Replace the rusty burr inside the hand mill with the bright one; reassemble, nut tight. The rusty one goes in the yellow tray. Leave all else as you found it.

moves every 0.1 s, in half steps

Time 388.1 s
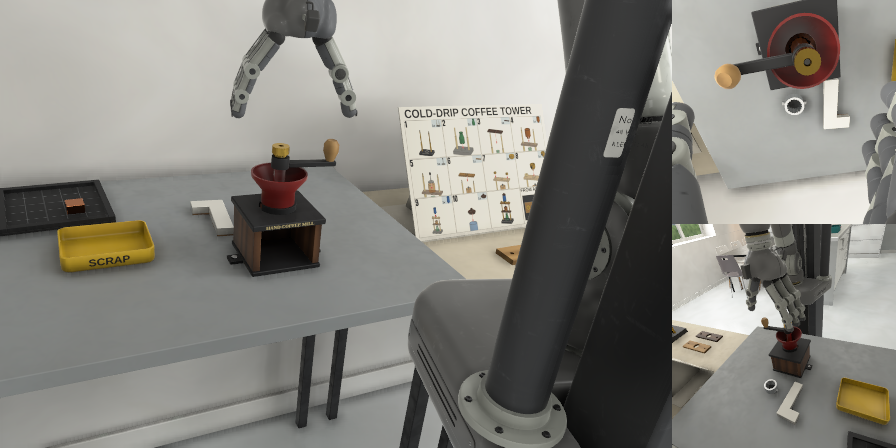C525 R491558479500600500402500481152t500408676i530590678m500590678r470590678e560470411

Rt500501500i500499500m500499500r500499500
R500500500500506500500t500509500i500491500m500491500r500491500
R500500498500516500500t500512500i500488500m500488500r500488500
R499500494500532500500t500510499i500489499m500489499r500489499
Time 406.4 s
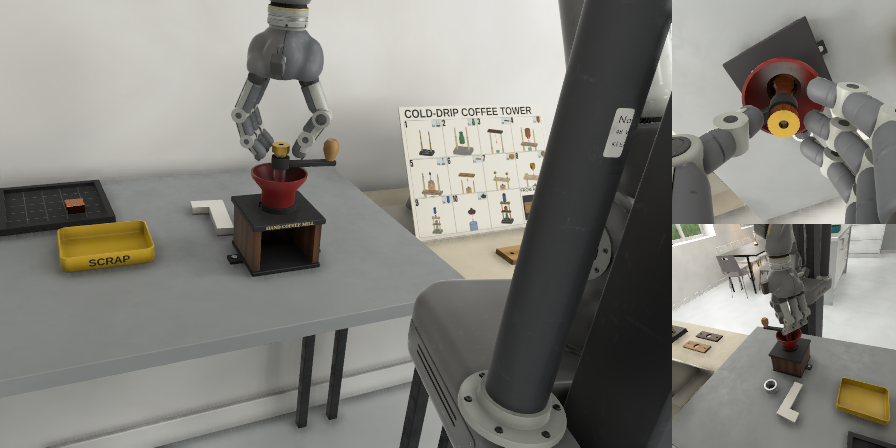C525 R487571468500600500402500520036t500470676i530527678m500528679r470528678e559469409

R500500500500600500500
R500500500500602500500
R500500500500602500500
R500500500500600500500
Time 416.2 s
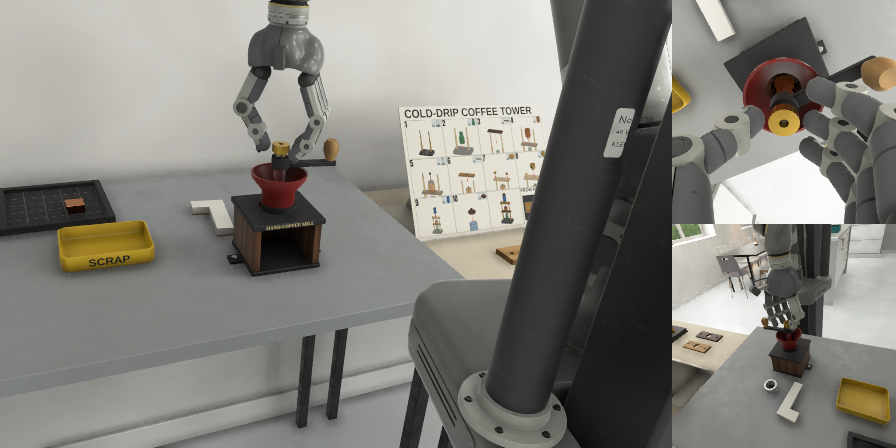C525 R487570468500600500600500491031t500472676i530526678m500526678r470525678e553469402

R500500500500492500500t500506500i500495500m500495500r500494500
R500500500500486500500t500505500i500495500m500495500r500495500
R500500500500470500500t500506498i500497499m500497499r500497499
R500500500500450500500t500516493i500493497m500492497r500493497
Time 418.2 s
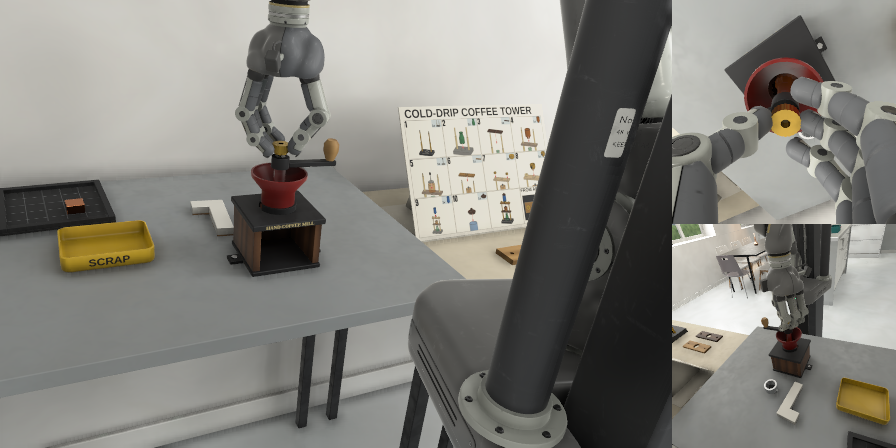C525 R488570468500600500400500509021t500478675i530514676m500523678r470514676e559469408

R498498502500400502500t500509497r500501500
R496498503500400500500t500507498i500502501m500493498
R496496501500400500500t500505499m500493498r500502501
R498492500500400500500t500504499i500502501m500494498r500502501
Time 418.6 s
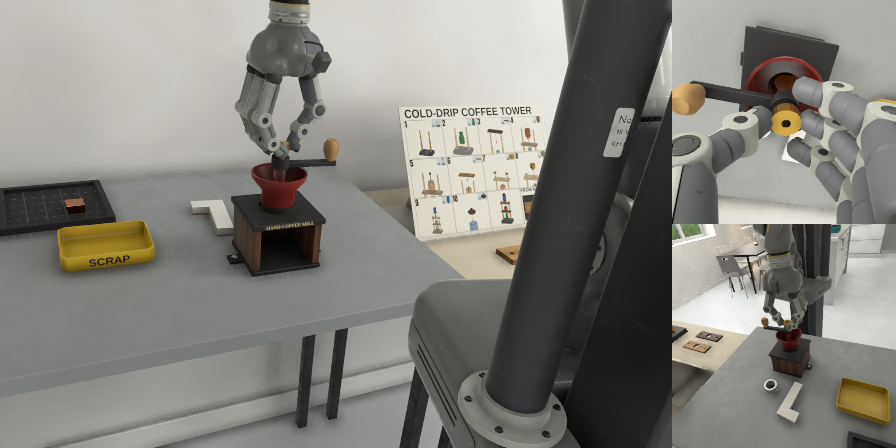C525 R487570468500600500416500446022t500478676i530516677m500523679r470515676e561469410

R498490500500400500500i500502501r500502501
R498492500500400500500t500503499m500495498r500502500
R500492500500400500500t500502499i500502500r500502500
R500492498500402500500i500502500
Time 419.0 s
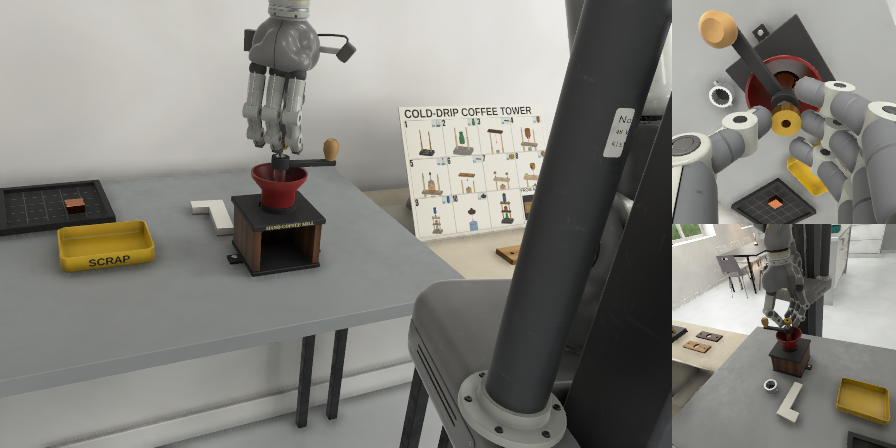C525 R487568468500600500486500401023t500478676i530518677m500523678r470517677e563470412

R500492500500416500500i500501500m500494498
R500494502500436500500t500506498i500499500m500493498r500499500
R500492500500462500500t500509497i500497499m500492497r500497499
R500486498t500510497m500491497
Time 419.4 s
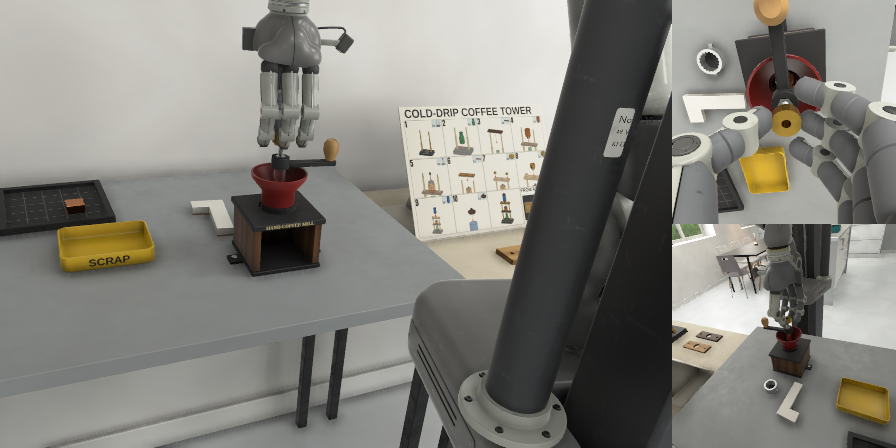C525 R487566468500600500527500404022t500479675i530517677m500524678r470516677e564470413

R500482498t500508497
R500482500t500506498m500491498r500499500
R500488502t500505498m500492498
Rt500504499i500501501r500501501
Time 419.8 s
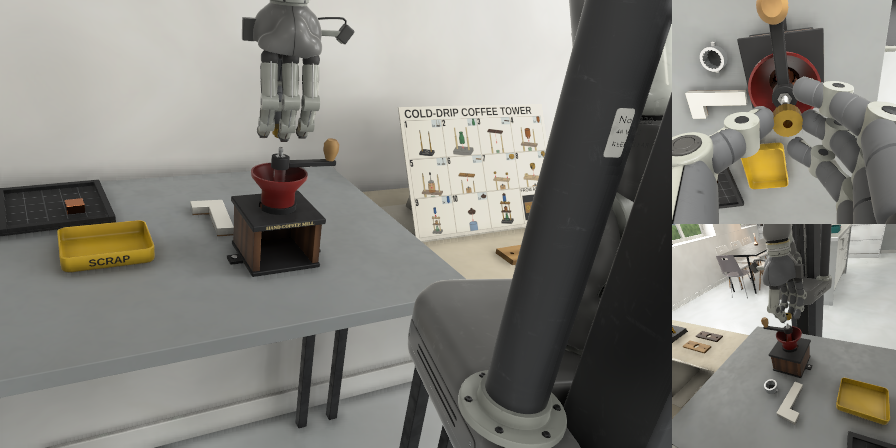C525 R487563468500600500526500404022t500480675i530516677m500524679r470515677e565469412

R502500500t500503499
Rm500492498
Rt500501500i500501500m500493498r500501500
R495496493i500501500m500494498r500502500
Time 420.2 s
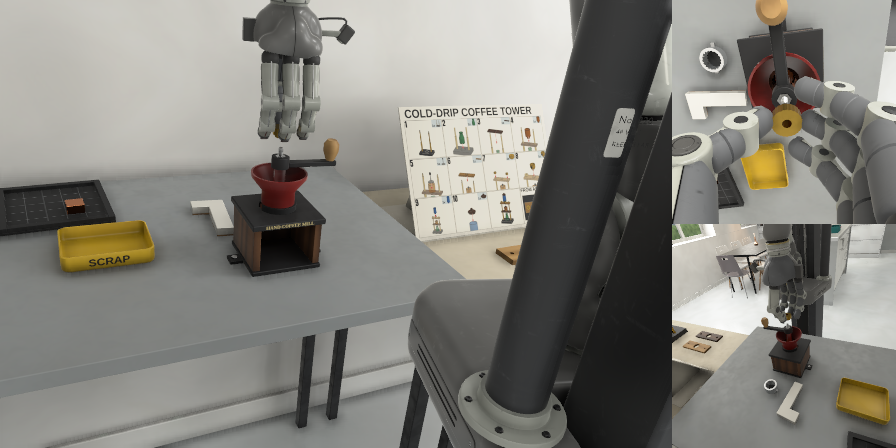C525 R487563468500600500526500403022t500478676i530517677m500524679r470516677e565469412

R489492484500502500500
R475502462500506500500i500501500
R460520442500510500500
R451540427500514500500m500494498
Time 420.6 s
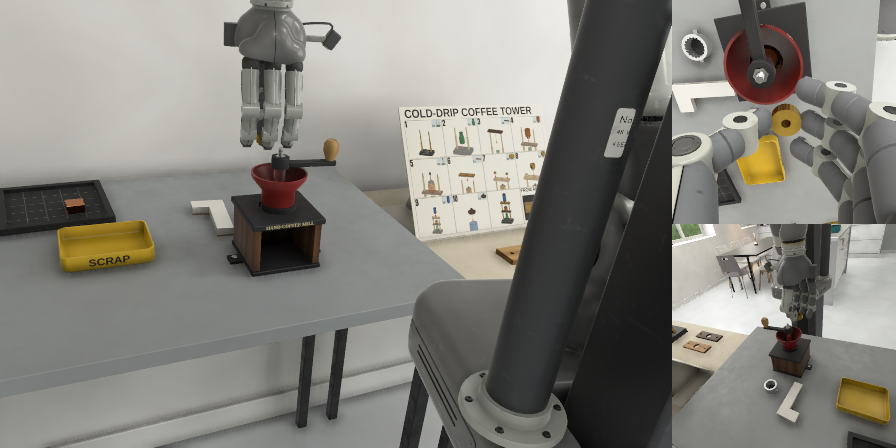C525 R480566458500600500521500402023t500478676i530518677m500524678r470517677e563469411

R448556422500520500500t500503499
R448566422500526500500
R449572426500530500500t500504499i500499500m500493498r500499500
R454578431500532502500
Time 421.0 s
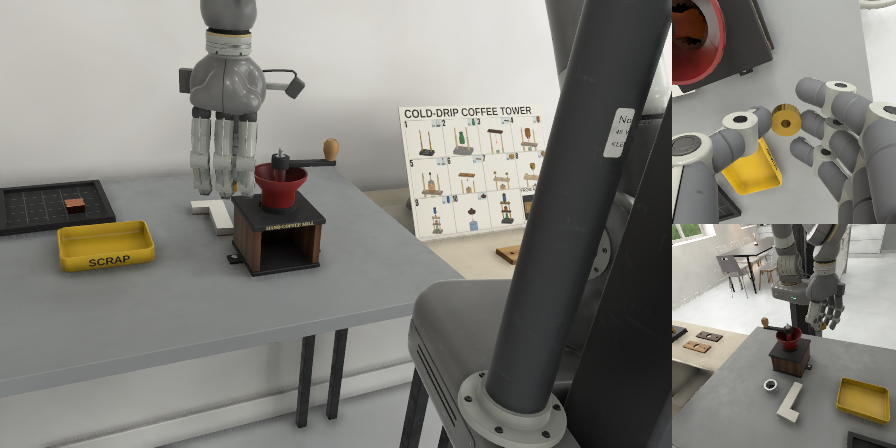C525 R469581442501600500500500400022t500478676i530518677m500523678r470517677e555471412

R459584436500532502500
R464592445500528502500m500494499
R468596453498524502500t500503499i500501500m500495499
R478592465498518502500r500501500
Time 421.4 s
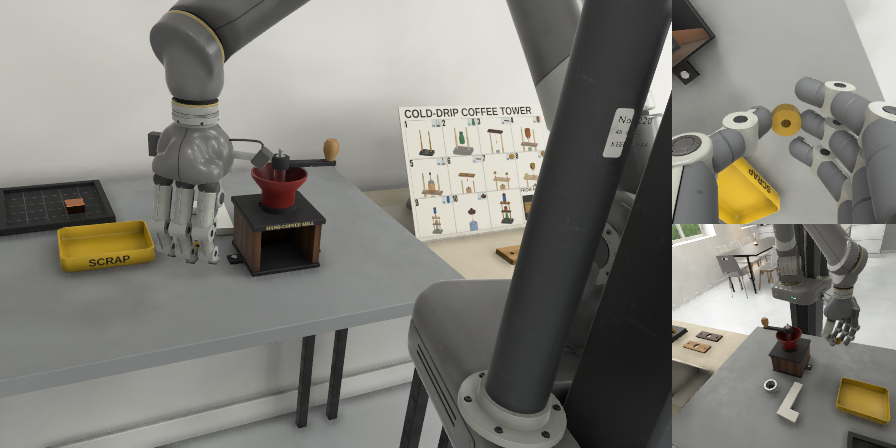C525 R461601430501600500480500402022t500478676i530518677m500524679r470517677e544477415

R486584478500512502500t500502499
R494566491500508502500i500501500
R497548496e477516506
R500530500500502500500t500503499m500494498
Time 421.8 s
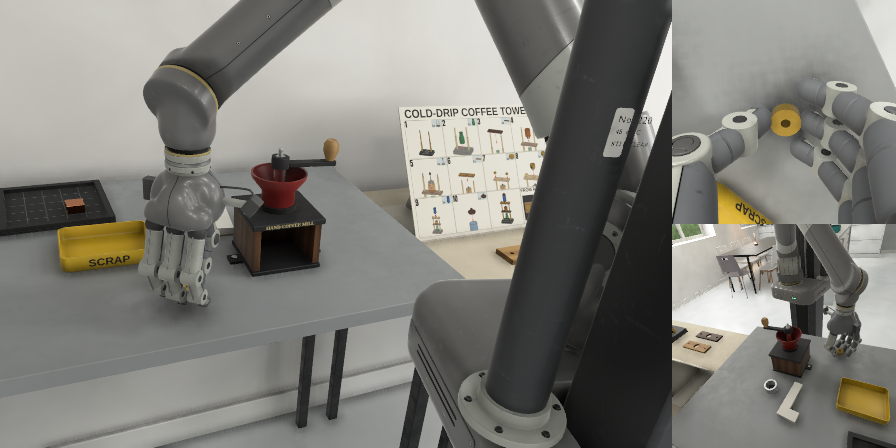C525 R460615428500600500475500403023t500477676i530519677m500523679r470518677e536483418

R500522500t500505498i500499500m500493498r500499500
R500512502t500506498i500498500
R502504502500500502500r500498500
Rt500507498m500494499
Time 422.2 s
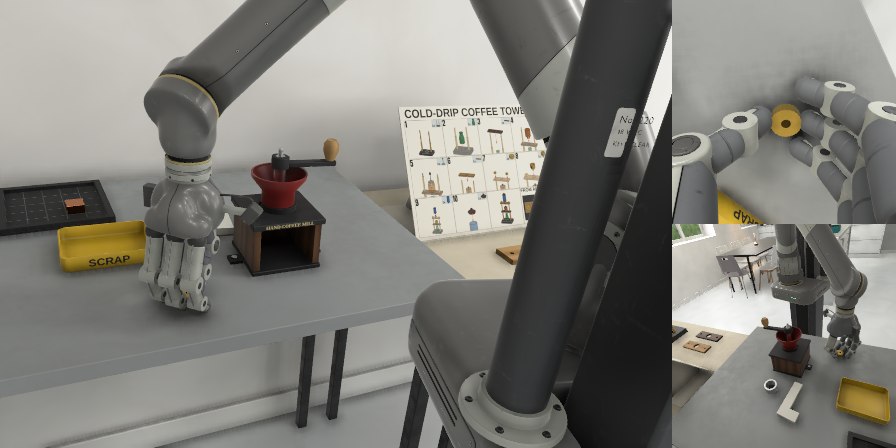C525 R460617427500600500475500403022t500478676i530517677m500523678r470516677e535484419

hold
Rt500505499m500495499
R500502500t500502500m500498500
Rt500499500i500501500m500501500r500501500
R500500500t500498500i500502500m500502500r500503500
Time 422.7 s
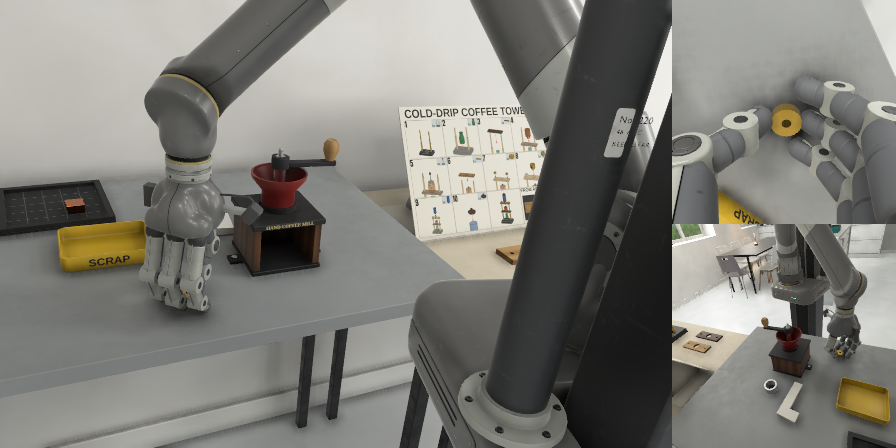C525 R460616428500600500475500403023t500478676i530517677m500524679r470516677e535484419

Rt500496500i500504500m500503500r500504500
R502490502t500495500i500505500m500504500r500505500
R502476502t500488500i500512501m500511500r500513501
R502450502500504500500t500482500i500519501m500517500r500520501
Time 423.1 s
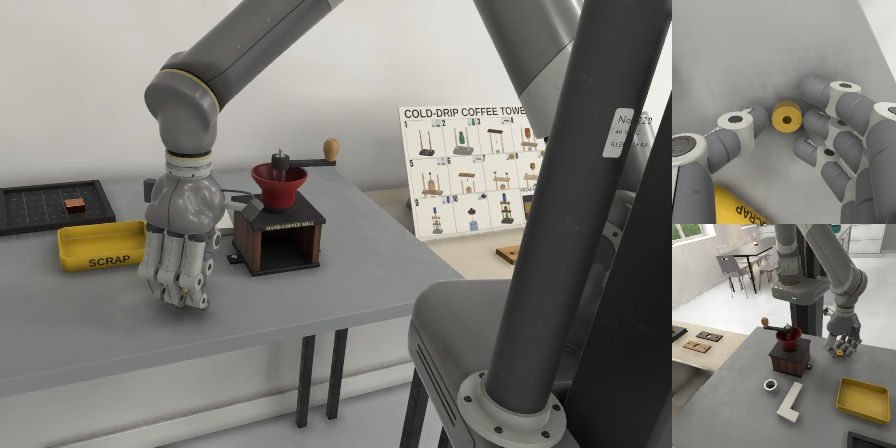C525 R460614428500600500475500403034t500472676i530524678m500529679r470523678e536482418

R502424502500508500500t500477499i500525500m500522499r500525500
R505404507500514500500t500474500i500527500m500524500r500527500
R511394514500520498500t500473500i500527500m500526500r500528500
R518392521500528498500t500474500i500527500m500526500r500528500
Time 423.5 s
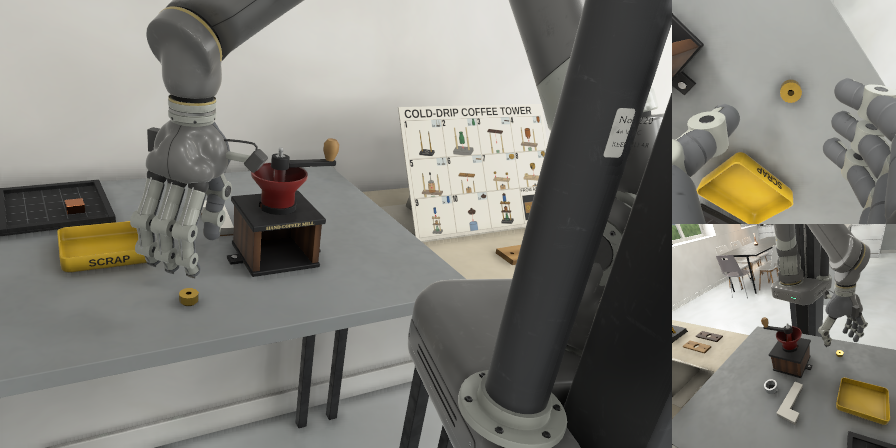C525 R461595429500600500465500406091t500444676i530555679m500558679r470555679e545475412

R525392530500532500500t500474500i500522500m500526499r500525500
R535400541500538500500t500477500i500524499m500522499r500519500
R541408552498542498500t500483499m500512499r500513499
R549420561498544498500t500490499r500508499
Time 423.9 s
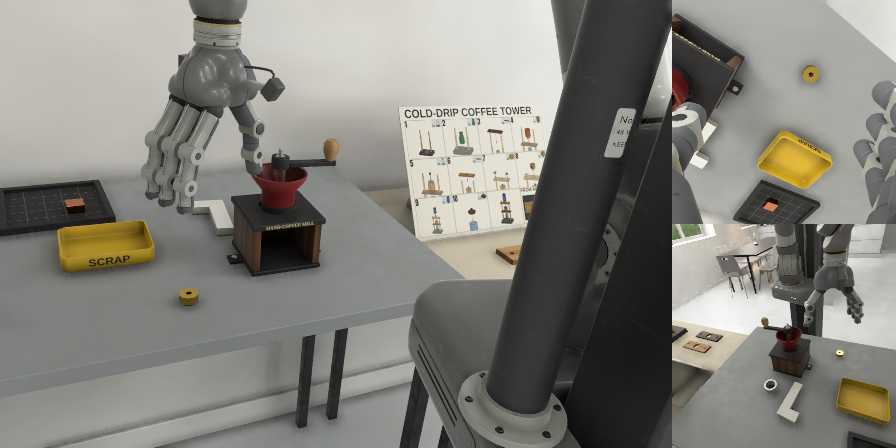C525 R468572438499600500441500420148t500416677i530586678m500587678r470583679e555469404

R556432569500544498500t500494499
R564446578500542498500
R567460584500538498500r500501500
R569478586500532498500
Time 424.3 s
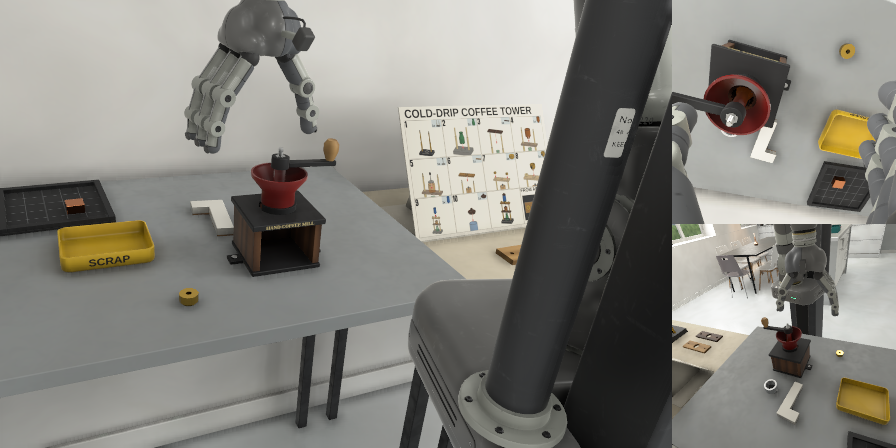C525 R482560454499600500418499442152t500410676i530588678m500587678r470587678e562466401

R569490584500526498500
R559504573500518500500
R549514559500512500500
R533518537502508498500
